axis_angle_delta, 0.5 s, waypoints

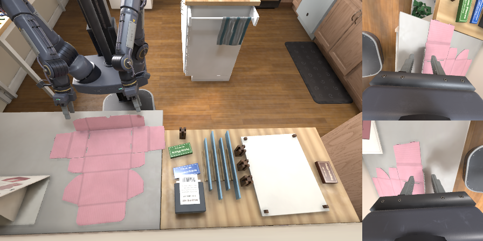R 435 -150 102, 40 -16 -90, -91 4 -41, 45. L 450 181 103, 42 12 -90, 91 -4 41, 45. Base. Camera 998 286 839, -50 11 -86, 18 98 2

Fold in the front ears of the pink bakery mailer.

right position: 1.1 0.4 -3.6; rotation: -0.02 -0.90 -0.44 4.0; gripper: 0.5
left position: 2.4 0.4 -3.6; rotation: 0.02 -0.84 -0.54 4.5; gripper: 0.5
base: 0.0 0.0 0.0
